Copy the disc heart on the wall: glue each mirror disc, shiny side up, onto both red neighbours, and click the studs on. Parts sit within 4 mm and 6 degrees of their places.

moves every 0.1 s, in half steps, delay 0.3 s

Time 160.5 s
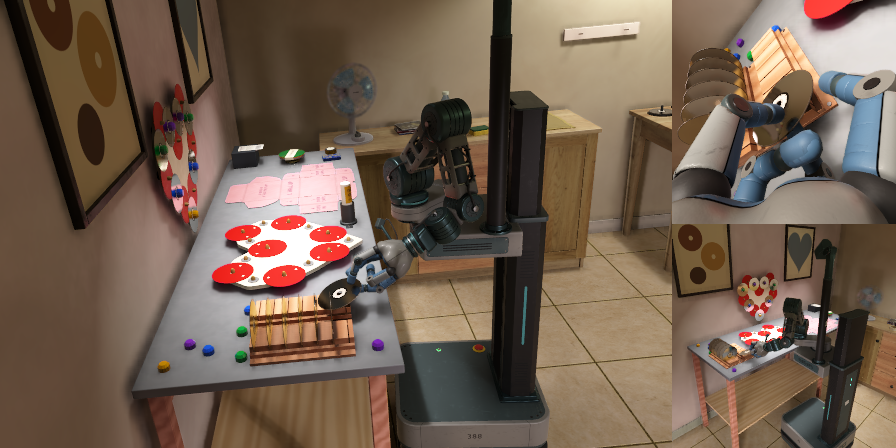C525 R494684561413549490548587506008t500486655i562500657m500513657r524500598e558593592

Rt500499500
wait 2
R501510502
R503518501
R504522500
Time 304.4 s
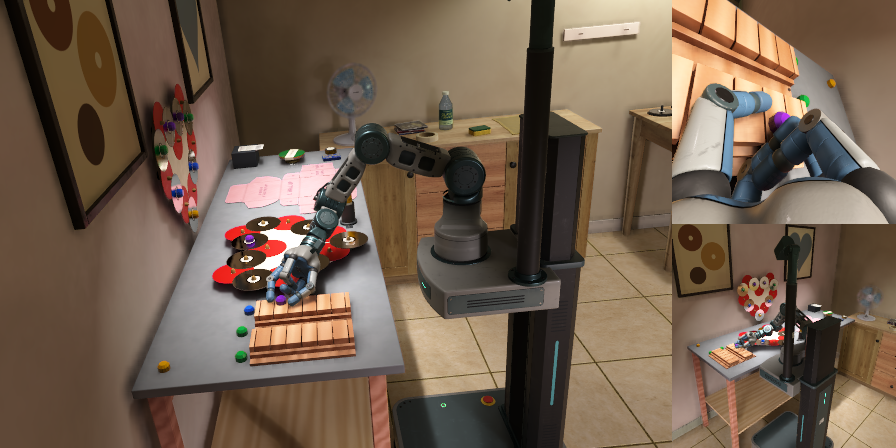C525 R447691561456537418412500547041t500469658i477500597m500529662r514500630e513615628

Rm500504499
R500498500m500504499
R500484500m500502499
R500466500m500500499
R502452499504500498500m500498499
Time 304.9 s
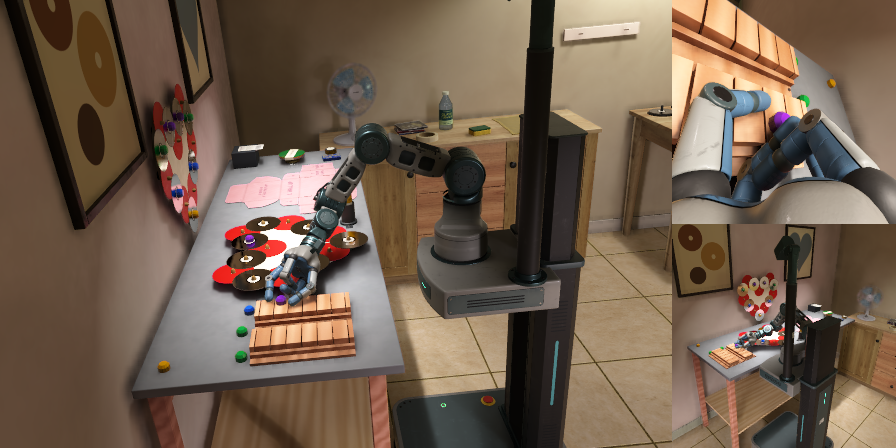C525 R447691561456537418412500547048t500467657i477500597m500534660r514500630e513615628

R501446497509498496500m500498499
R500464496526494490500m500498499
R500484496540490486500m500498499
R499496498530494488500
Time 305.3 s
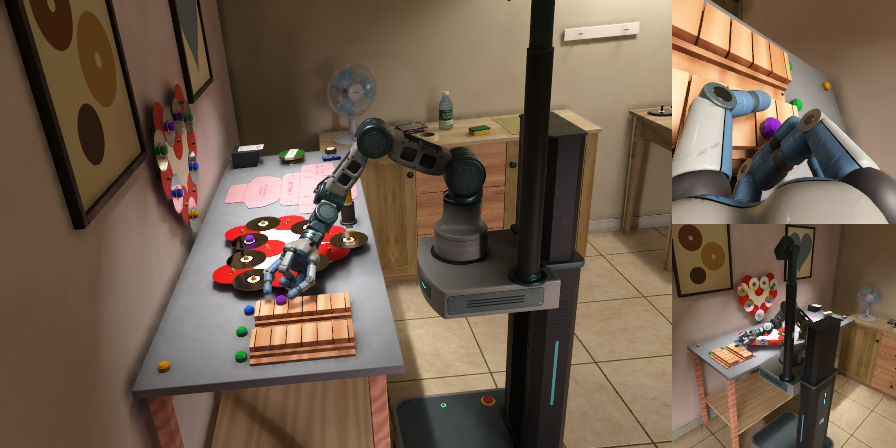C525 R447686561456538418412500547050t500467657i477500597m500535659r514500630e516610628

Rm500499499
hold
hold
R500500496523494491500t500502500i512500530m500498500r483500515
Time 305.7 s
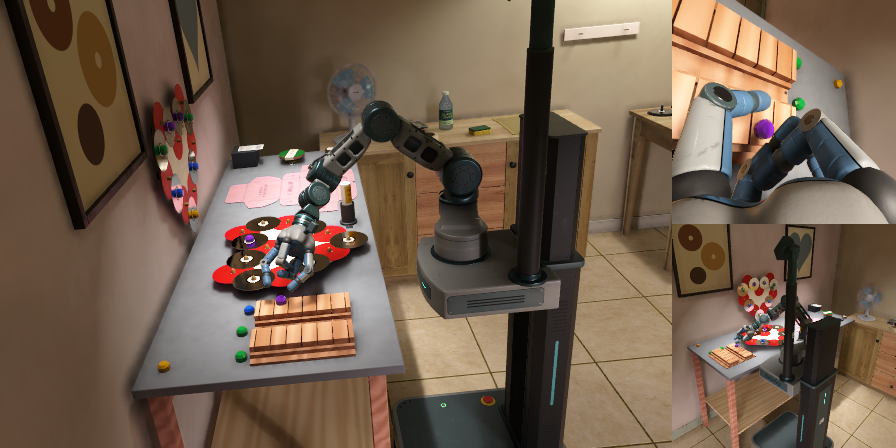C525 R447680560464557426410498543047t500467657i477500597m500533658r514500630e520598624

R501500493543490484500i544500556r463500524e506470466
R498498492553490481500t500502500i544500554r466500521
R499500494553490481500i541500542r474500511
R497502495553490481500i529500517
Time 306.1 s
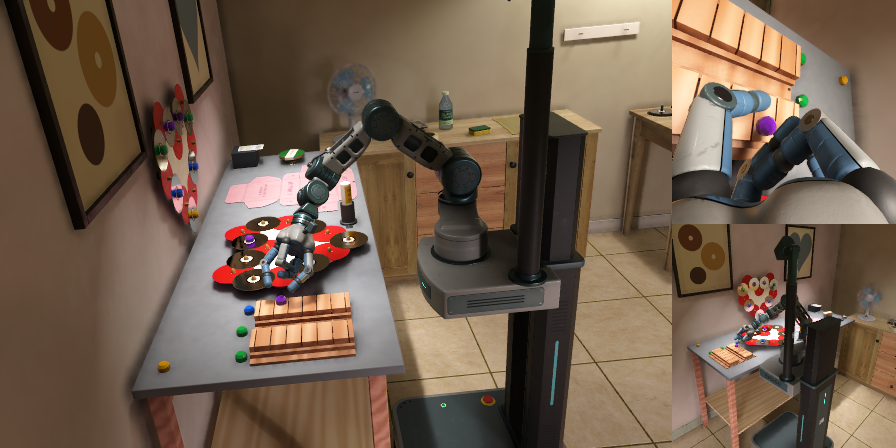C525 R448680561467563430409497541046t500467657i477500600m500532657r511500634e520597623

R499504494555490481500
R501504493555490481500
R498506492552490480500
R498506492545492483500e456522435
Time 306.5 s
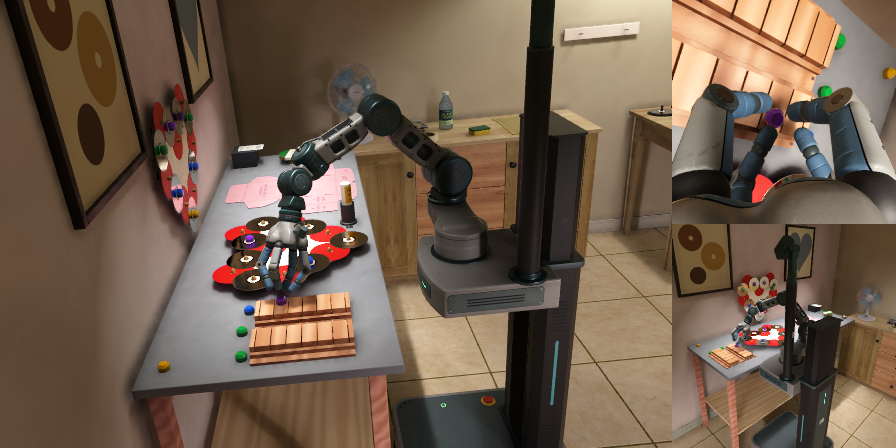C525 R448681560482588456405496532043t500469657i521500654m500531658r473500656e518592614

R501504493538494486500
R503500496523496493500
hold
hold
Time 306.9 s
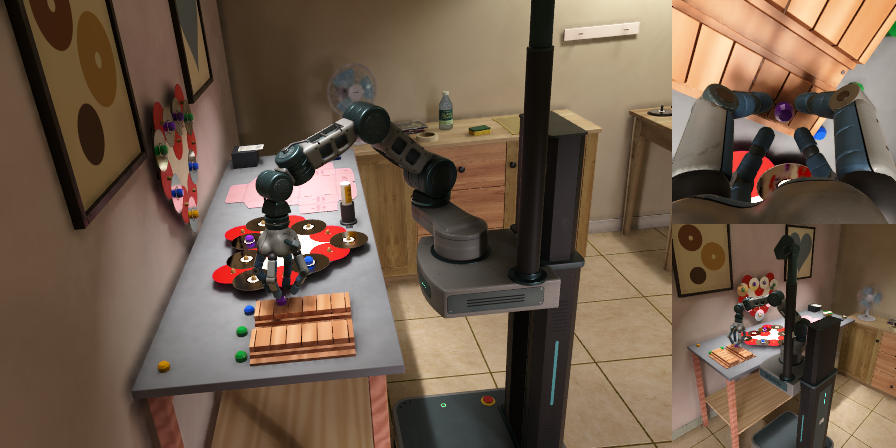C525 R448683560497599490403499525043t500469657i530500657m500531658r470500657e509594601

hold
R494514501
R488528503
R489532505
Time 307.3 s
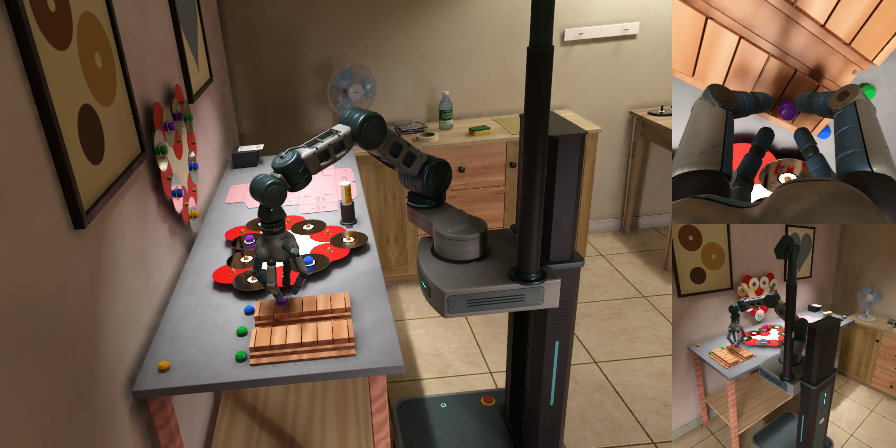C525 R448683560500600500403500523043t500469657i530500657m500531658r470500657e507595596

R495528503
R500516500
R500506500
hold
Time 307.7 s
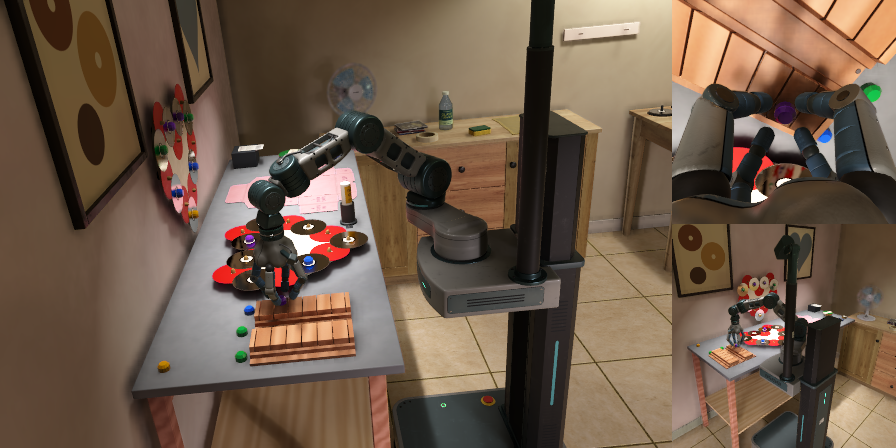C525 R447687560500600500403500523043t500469657i530500657m500531658r470500657e504597596

hold
Rt500505500i496500500m500495500r505500500
hold
Rt500505500i496500500m500495500r505500500
Rt500505500i496500500m500495500r505500500
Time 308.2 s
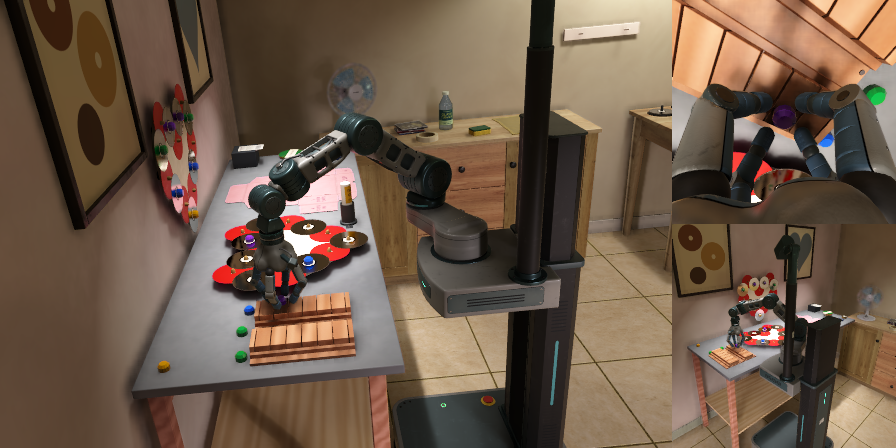C525 R447689560500600500403500523042t500470657i530500657m500531658r470500657e504598595

Rt500505500i496500500m500495500r505500500
Rt500505500i496500500m500495500r505500500
Rt500505500i496500500m500495500r505500500
Rt500501500i496500500m500499500r505500500
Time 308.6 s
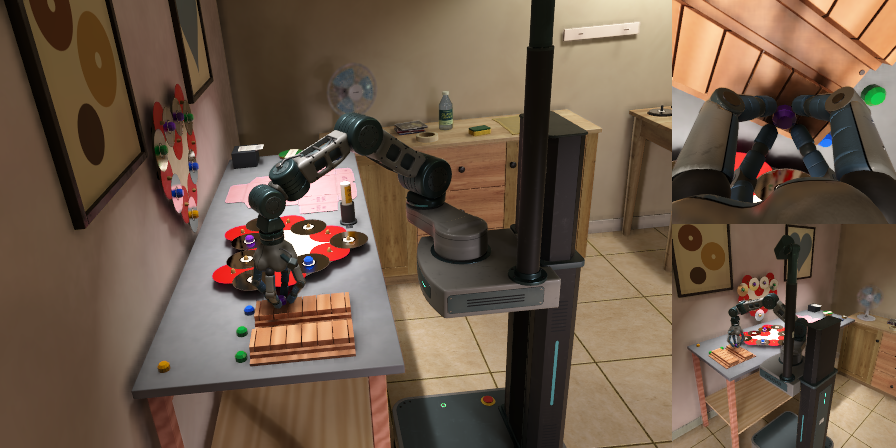C525 R447689560500600500403500523031t500476657i526500657m500525658r476500657e504598595

Rt500502499i499500500m500497499r502500499
Rt500505497i494500497m500491496r507500496
Rt500509496i488500494m500486493r513500493
Rt500511495i485500493m500483492r516500492
hold
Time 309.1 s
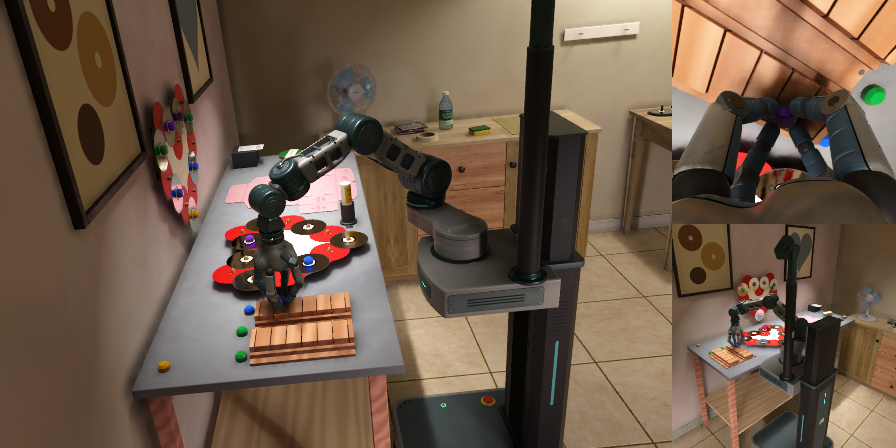C525 R447689560500600500403500523024t500479658i522500658m500522658r480500658e504598595

hold
R500480500
R499458503
R493438514
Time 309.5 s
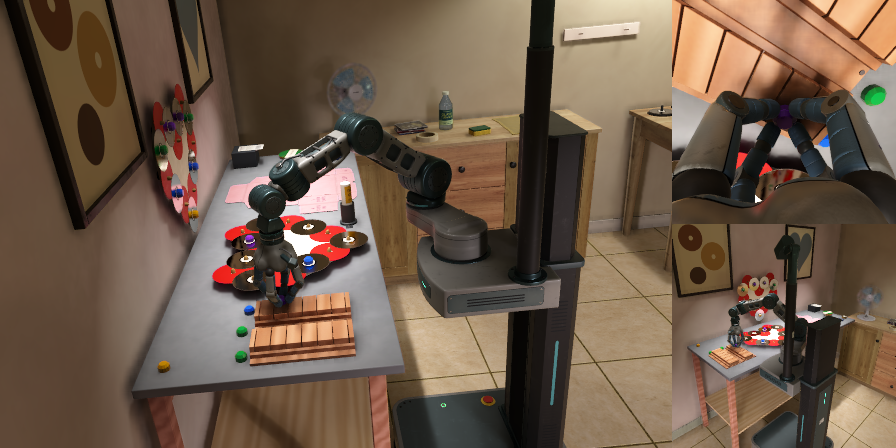C525 R447689560500600500403500523021t500481657i521500657m500520657r481500657e504598595

R484432532
R467454566e495494531
R453482597e485508543
R444498615e476516547
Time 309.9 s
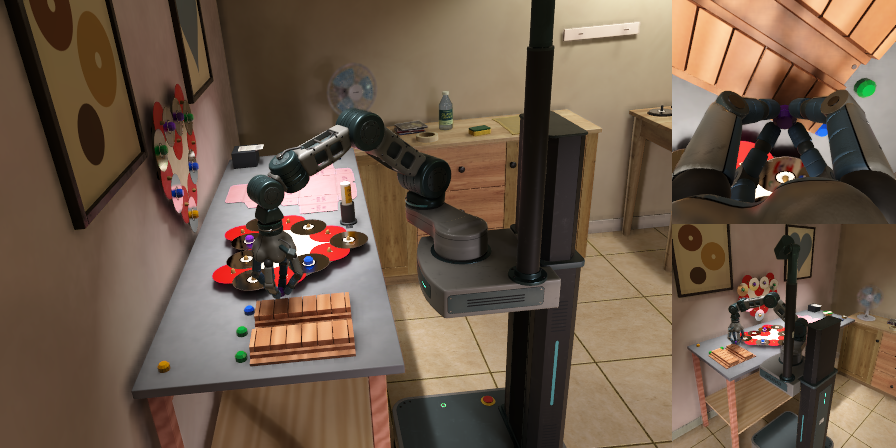C525 R446682561500600500403500523021t500481657i521500657m500520657r481500657e505595597

R443502618
R444506615
R444512615
R442516616
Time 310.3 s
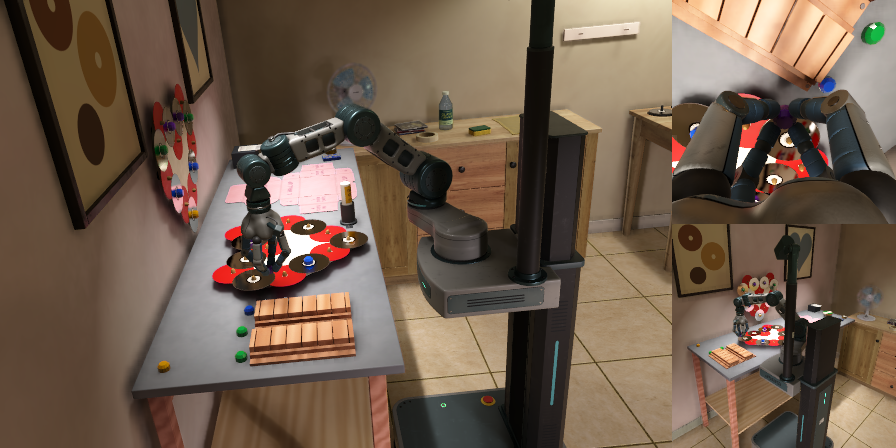C525 R437675580500600500403500523021t500481657i521500657m500520657r481500657e503595605

R444518615e459538544
R447524607
R454530595
R467532566
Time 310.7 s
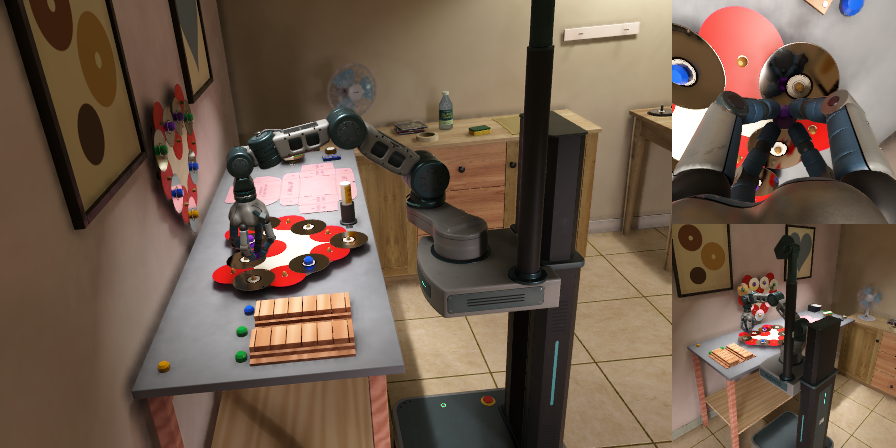C525 R425678605500600499403501523021t500481657i521500657m500520657r481500657e495600615

R481528540
R492516515
R497506504
hold
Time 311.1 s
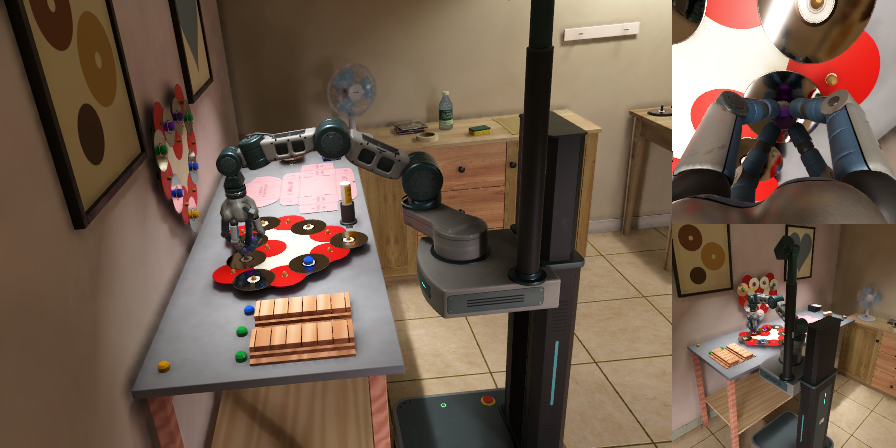C525 R416684625501600499403501523021t500481657i521500657m500520657r481500657e487608623

hold
R500500500
R500502500t500511494i483500491m500481490r518500490
R502510499t500517491i475500485m500473484r526500485
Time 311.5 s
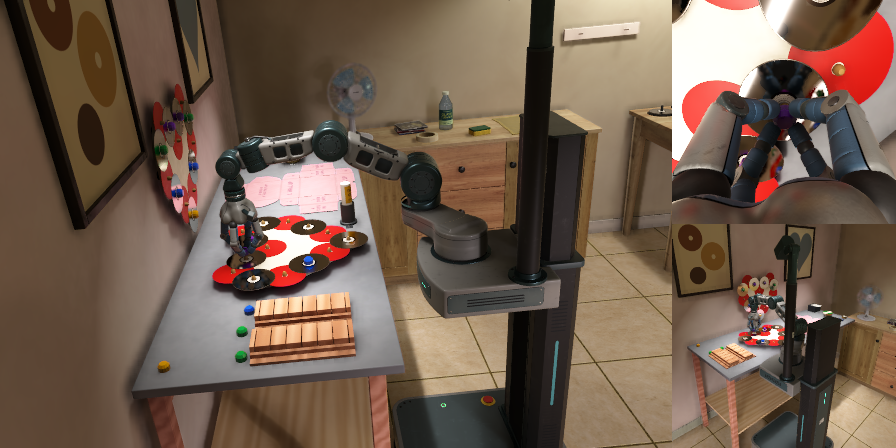C525 R414686627500600500403500523021t500481657i521500657m500520657r481500657e486609624

R504518498i474500484m500472483r527500484
R502522499t500517491i474500485
R500520500
R500520500
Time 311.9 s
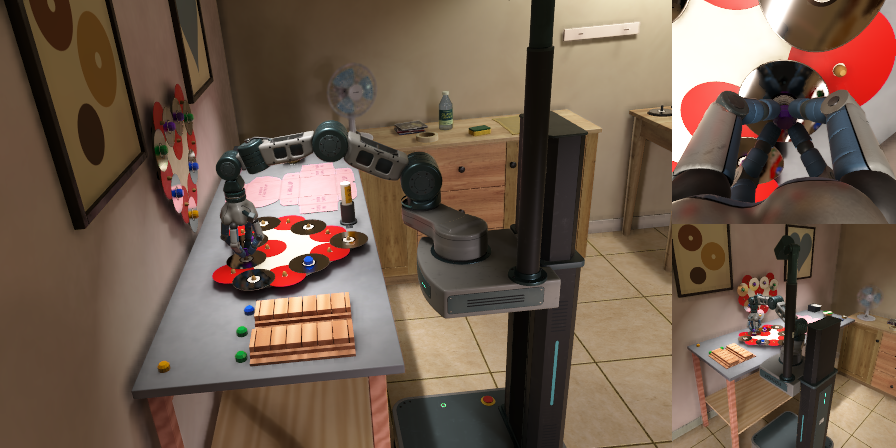C525 R415687627500600500403500523020t500481657i520500657m500520657r481500657e486609624

R500520500
R500528500
R500532500
R501534502
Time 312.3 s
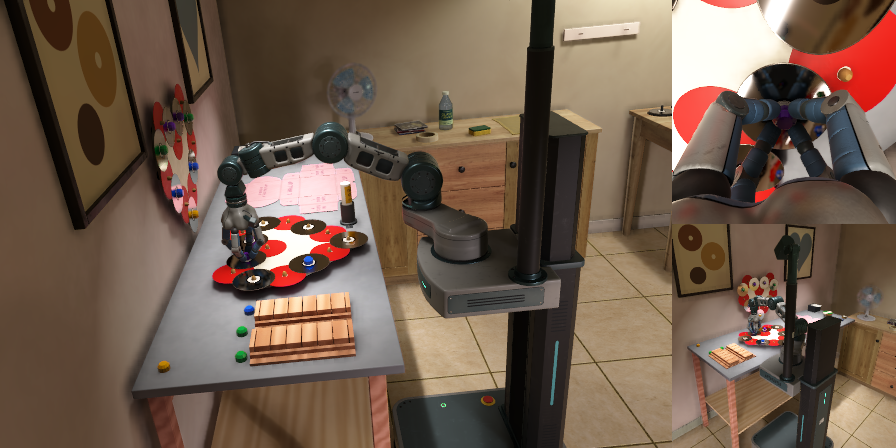C525 R415690627499600500403499523020t500481657i520500656m500520657r481500657e485610624

hold
hold
R501522502
R501510502
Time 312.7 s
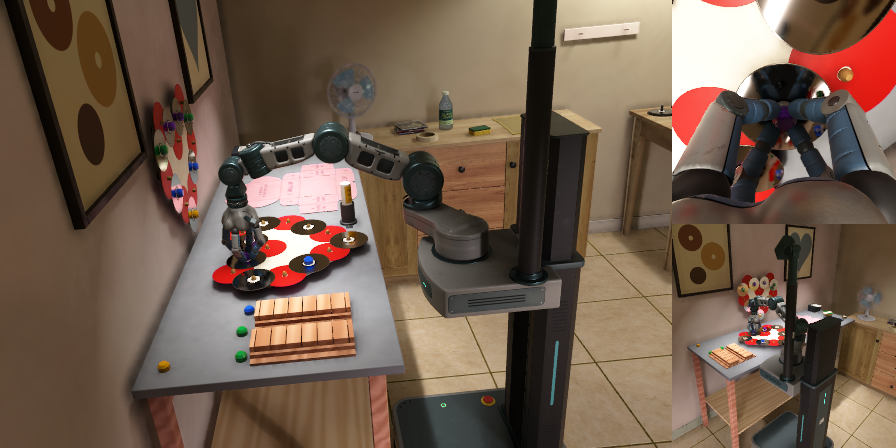C525 R415691627498600500403499523020t500481656i520500656m500520657r482500656e485611624

R501502502
R503494501e499506503
R502492499e501504502
hold
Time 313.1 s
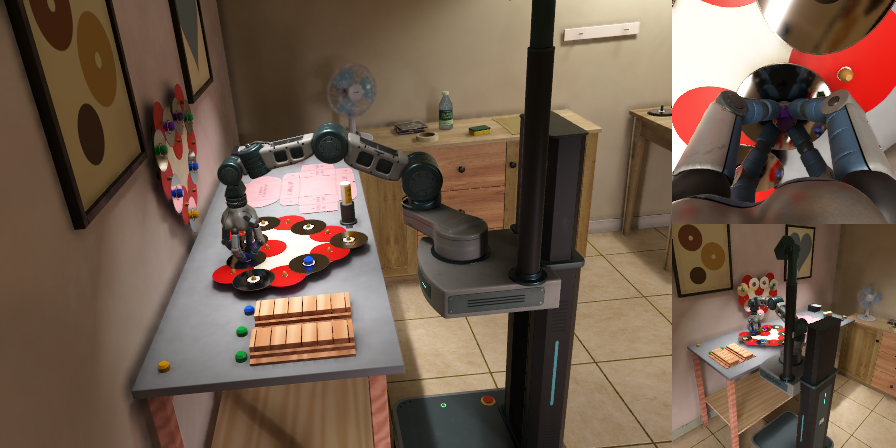C525 R415690627500600500403500523020t500481656i520500656m500520657r481500657e485610624

hold
hold
Rt500514493i480500489m500479488r521500488
Rt500505498i493500497m500493497r507500497
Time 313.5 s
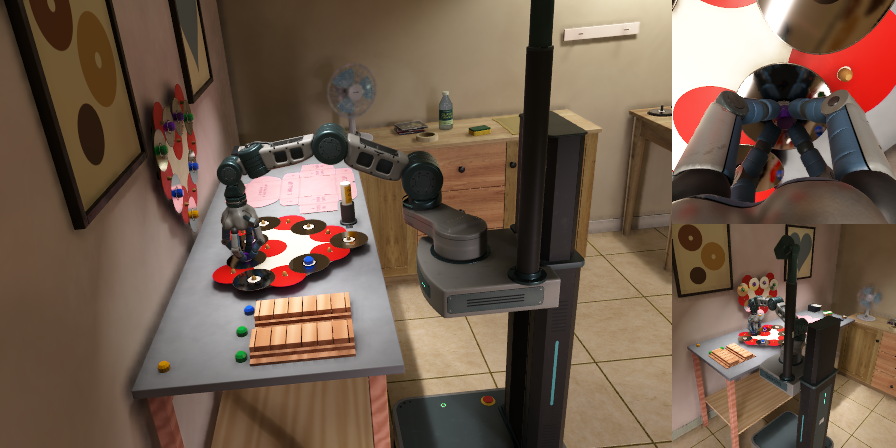C525 R415690627500600500403500523020t500481657i520500656m500520657r481500657e486611624

Rt500499500i501500500m500501500r499500500
Rt500497500i503500500m500503500r497500500
Rt500495500i505500500m500504500r495500500
Rt500490500i509500500m500509500r490500500
Rt500492500i507500500m500507500r492500500
hold
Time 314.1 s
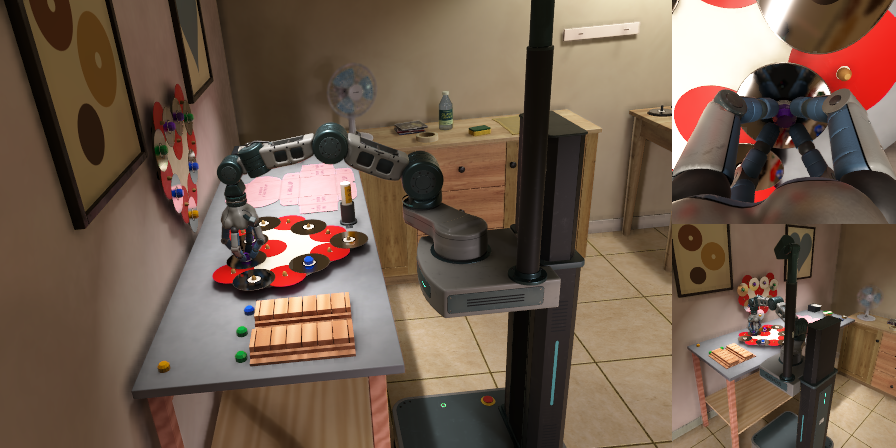C525 R415689627500600500403500523025t500478657i523500657m500523657r479500657e486611624

R500498500i501500500r498500500
R501480497
R501462488
R504462452500504500500
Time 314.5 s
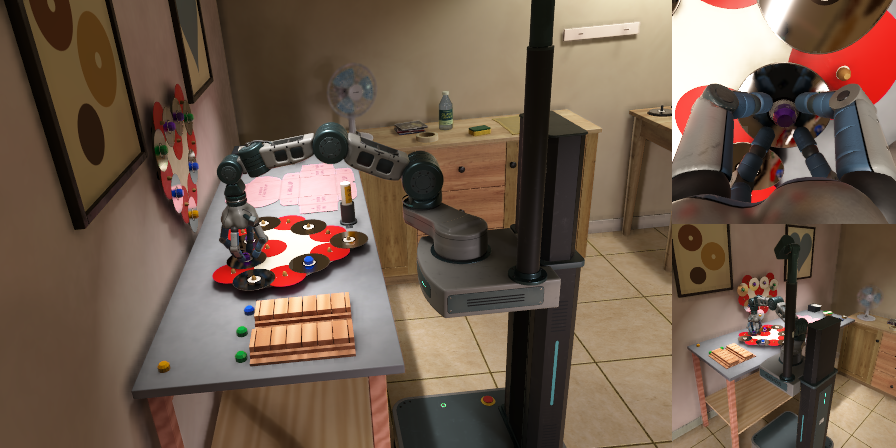C525 R415689627500600500403500523041t500470657i530500657m500530657r470500657e486611624

R506470411499508498500
R510482380501510497500
R510488371500512500500e500490440
R509492370500512500500e502496439
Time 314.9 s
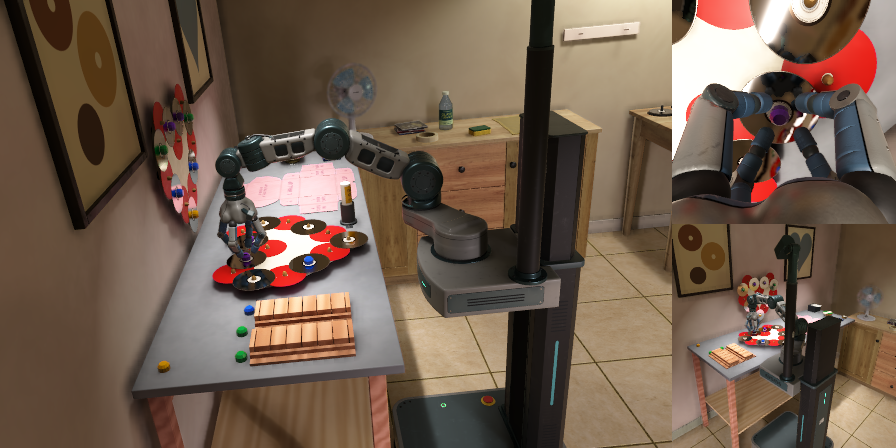C525 R415683620500600500403500525042t500470657i530500657m500530657r470500657e487607622

R509494370500512500500e499496436
R510498367500512500500e495498434
R510498367500512500500e492506433
R510498371500512500500
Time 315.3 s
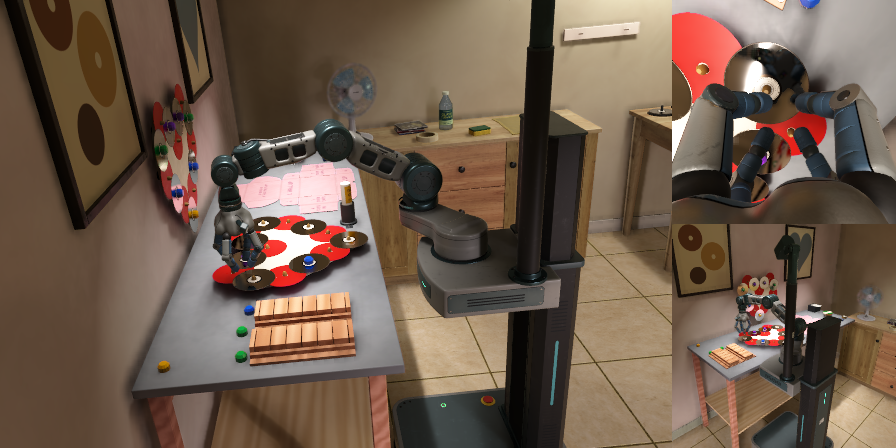C525 R417680593500600500406500533042t500470657i530500657m500530657r470500657e487605609

R511502369499512498500
R511504369497512499500
R509504370498510501500
R509504370500510500500e483520417
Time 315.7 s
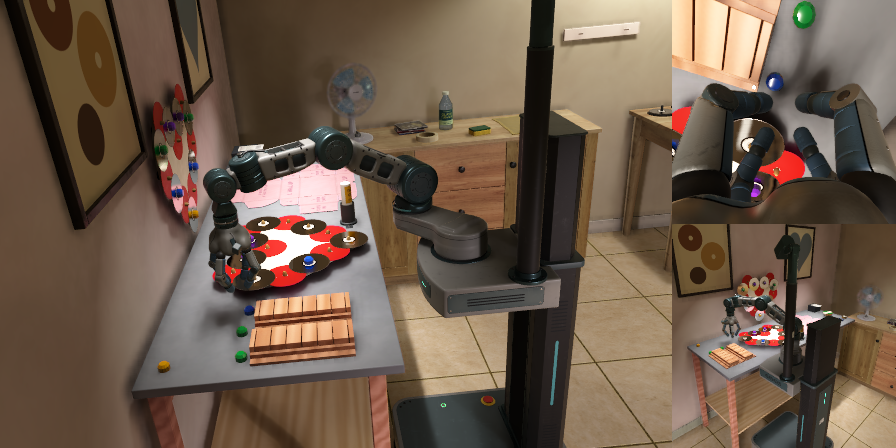C525 R419680564500600501409500542042t500470657i530500657m500530657r470500657e485605594

R509506370500512500500e481528414
R510520380500512500500e486528420
R508532396499510503500e490530427
R504536429499508503500e494526450
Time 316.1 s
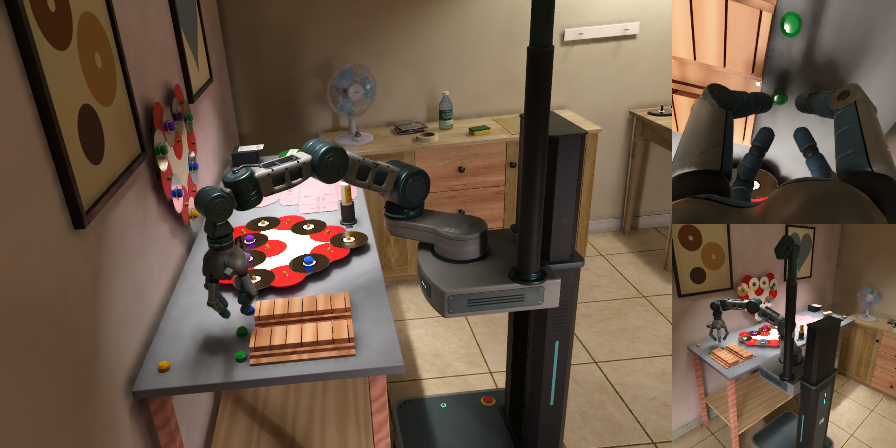C525 R421681536501600500413501549042t500470657i530500657m500530657r470500657e482608578

R503534461498506501500e494520474
R500522487e493514490
hold
hold
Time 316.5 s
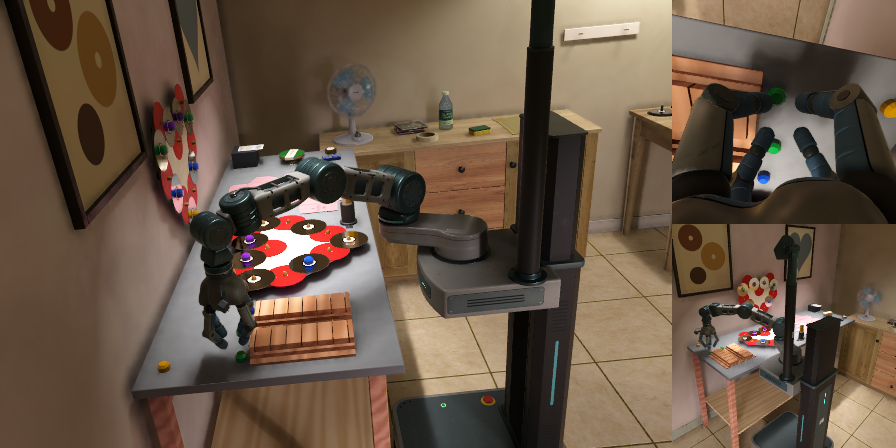C525 R423687517500600500417500555042t500470657i530500657m500530657r470500657e479614562

hold
R503502501t500505500i495500500m500494500r506500500
R504506500t500511500i489500500m500488500r512500500
R504508500t500511500m500488500r512500500
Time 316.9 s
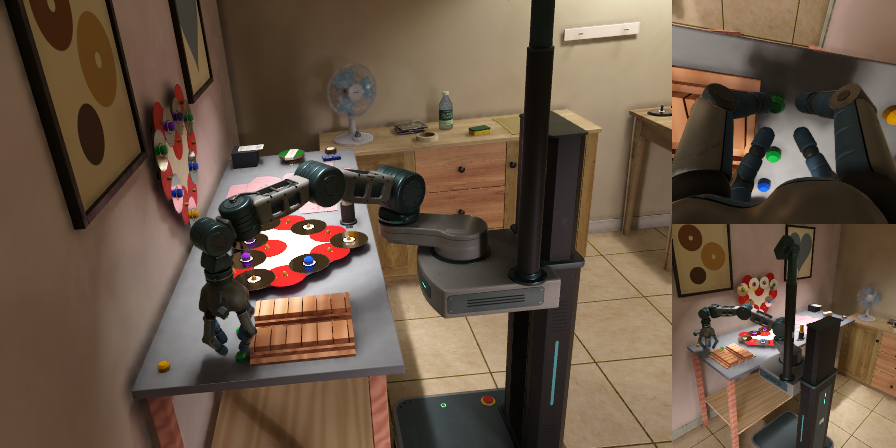C525 R423689516500600500417500556042t500470657i530500657m500530657r470500657e478616561

R503508501t500505500i495500500m500496499r502500499
R504508503t500506497i490500496m500490495r510500495
R505508502t500504500i496500500m500497500r503500500
R504506500t500503501
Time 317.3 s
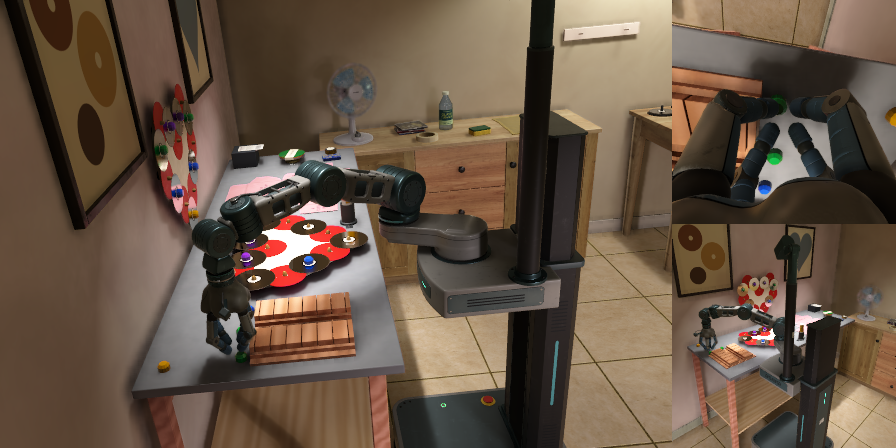C525 R423690516500600500417500556021t500480657i521500657m500520657r480500657e479616561

R504508500t500499502i502500502m500502502r498500502
R503508501t500508496i487500494m500487494r513500494
R504508503t500501500i501500500m500500501r501500500
R504508500t500506497i492500496m500492496r508500496
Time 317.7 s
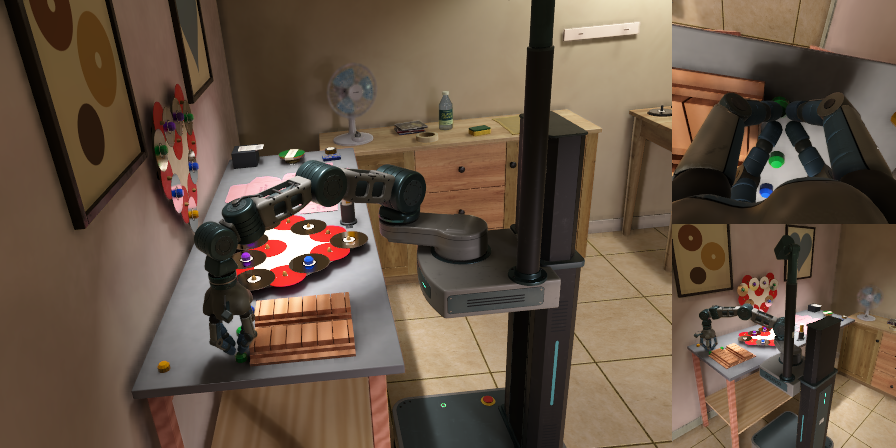C525 R424692516500600500417500556013t500484657i517500657m500516657r484500657e479616562

R504508500t500505498i493500496m500492496r507500496
R504506500t500497502i503500502m500504502r496500502
R503506501
R492504502t500496502
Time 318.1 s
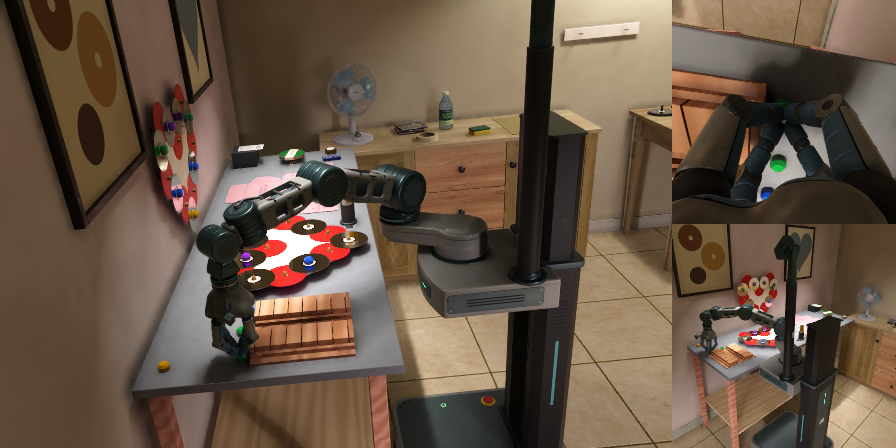C525 R425694516500600500417500556005t500488655i512500655m500511655r488500655e480617562

R480502501
R475500499i501500501
R477500498
R484500499
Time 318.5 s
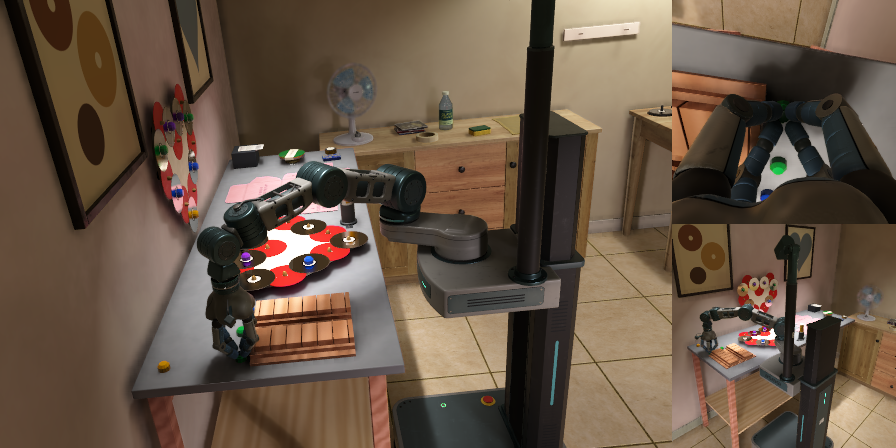C525 R424695516500600500417500556013t500484658i515500657m500516657r484500657e480617562

hold
hold
hold
Rt500489500i511500500m500511500r489500500
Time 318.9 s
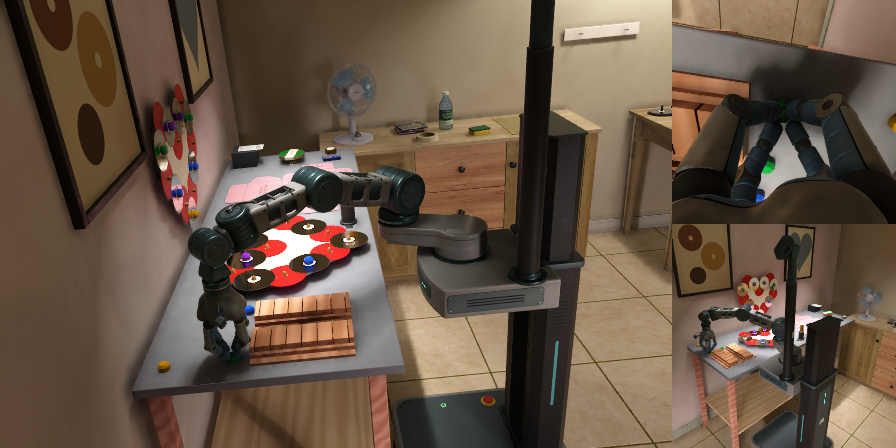C525 R420695516501600500417501556013t500484658i516500658m500516658r484500657e477619560

R503502501
hold
R500502500
R500504500
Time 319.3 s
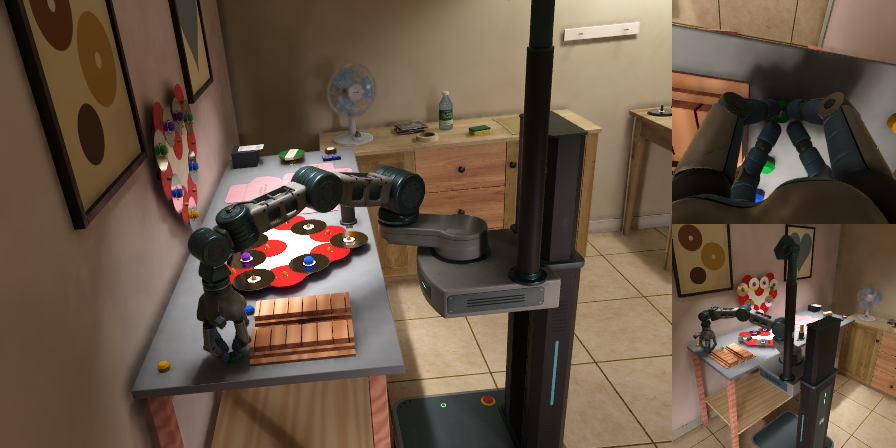C525 R420695516500600500417500556024t500478658i521500658m500521658r479500657e477619560

R502506499
R502506499
R500508500
R500508500
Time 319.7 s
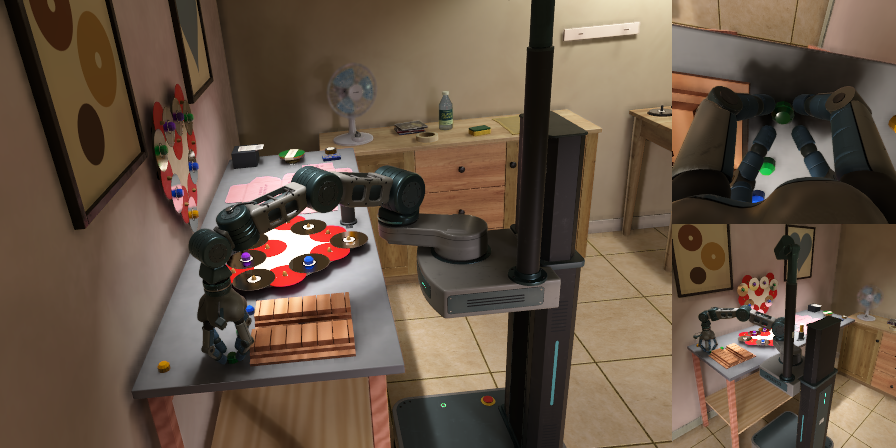C525 R420696516500600500417500556035t500473658i527500658m500527658r473500657e477619560

R500506500
R500504500
hold
hold
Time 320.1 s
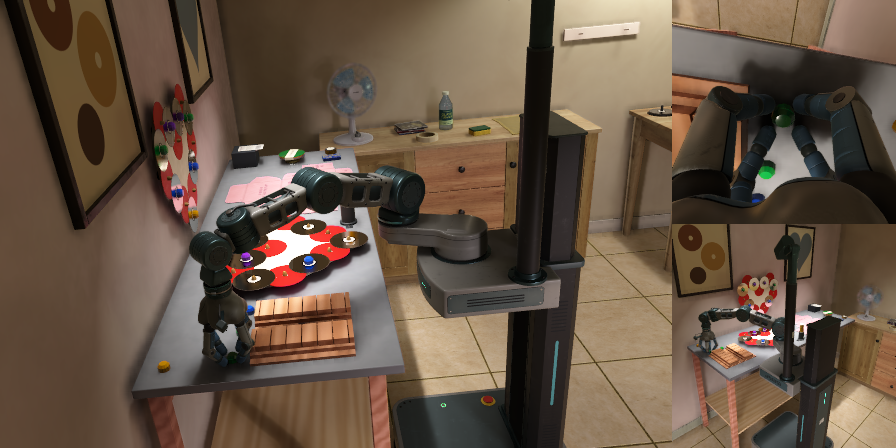C525 R421697516500600500417500556035t500473658i527500658m500527658r473500657e477620560

hold
Rt500505500i495500500m500495500r504500500
hold
Rt500505500i495500500m500495500r504500500
Rt500505500i494500500m500495500r504500500
Rt500501500i495500500m500499500r505500500
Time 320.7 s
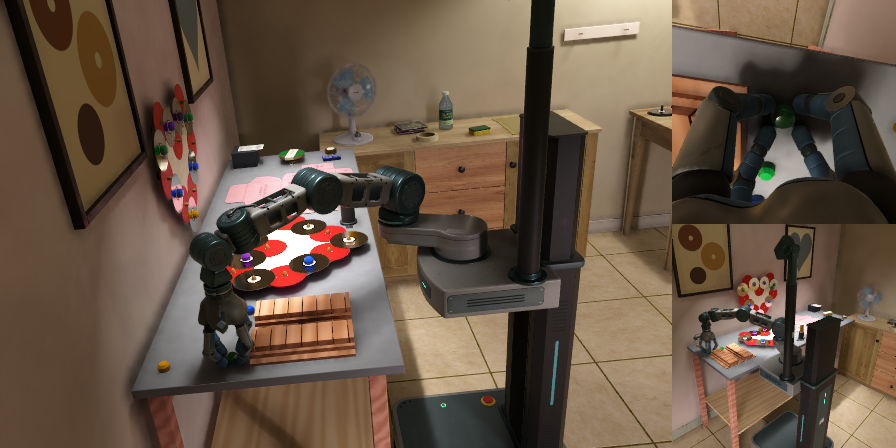C525 R421698516500600500417500556033t500474658i526500658m500526658r474500657e477620560

Rt500502499i498500499m500498499r501500500
Rt500505497i493500496m500492496r506500497
Rt500509496i488500494m500486494r512500494
Rt500511495i485500492m500483492r515500492
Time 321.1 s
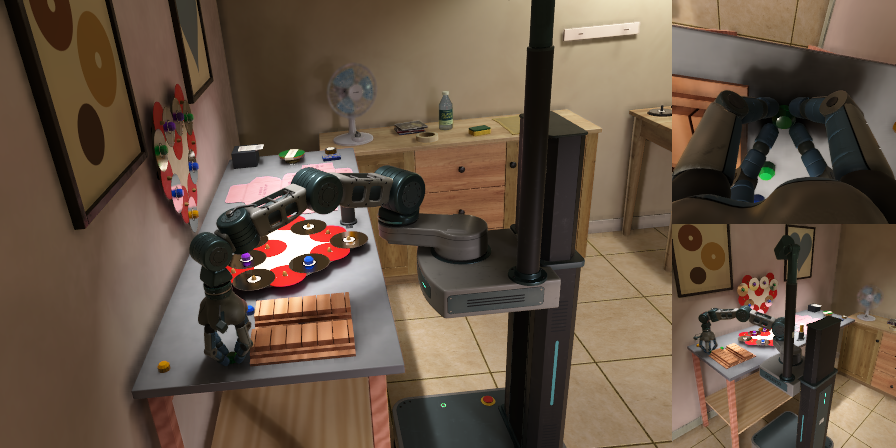C525 R421698516500600500417500556025t500479658i521500658m500522658r477500658e477620560

hold
hold
Ri486500493
hold
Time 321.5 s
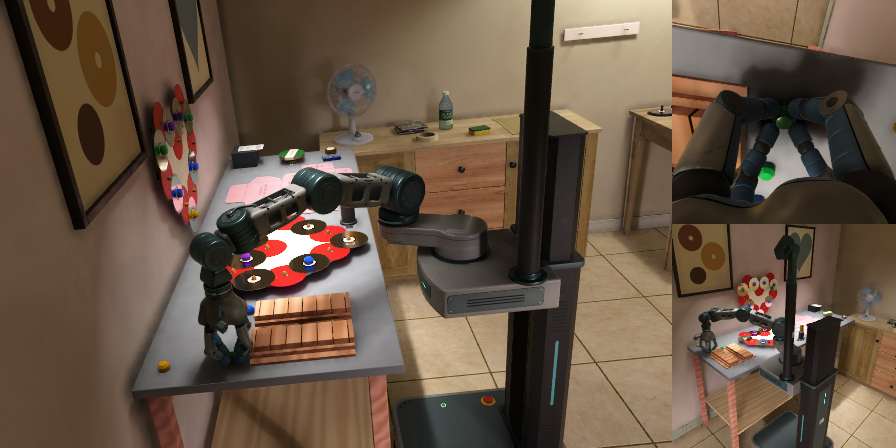C525 R421698516500600500417500556022t500480657i520500657m500521657r479500657e477620560

hold
R500482500
R501460502
R502440510e504478509
R500432524e508474521
R502446559
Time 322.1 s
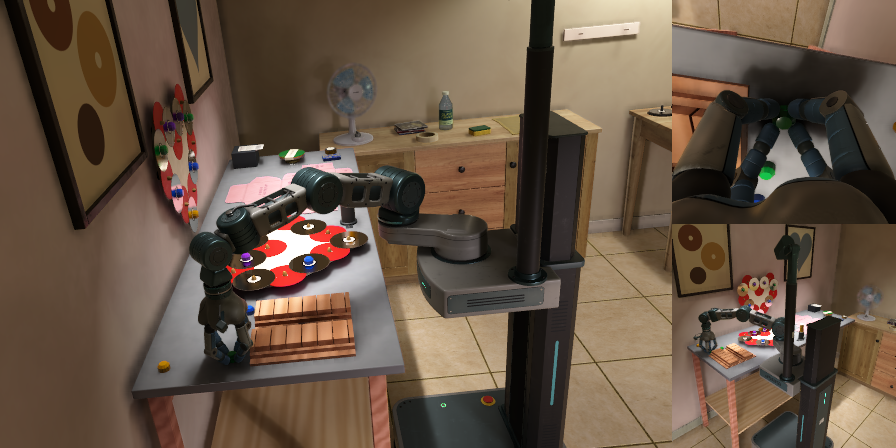C525 R421696516500600500417500556022t500480657i520500657m500521657r479500657e477619560

R504466593
R506478615
R506484619
R506490619502500499500e524476577
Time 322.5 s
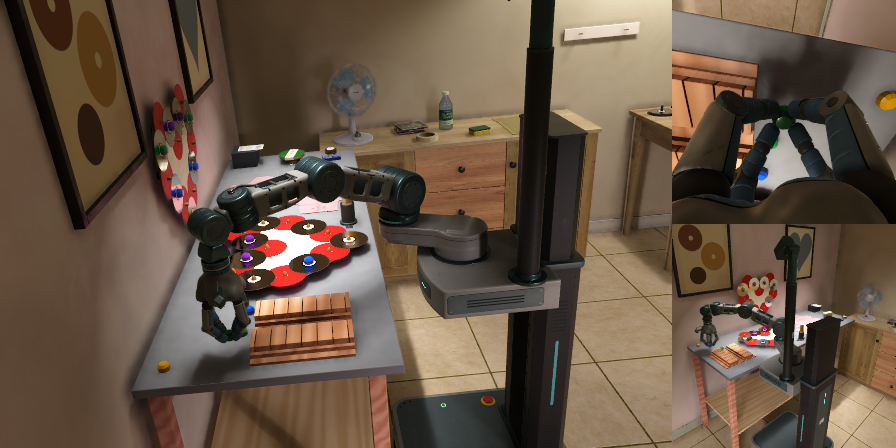C525 R421684522500600500417500556022t500480657i520500657m500521657r479500657e479613565

R504492620e528484577
R505494622
R505498622
R506502619
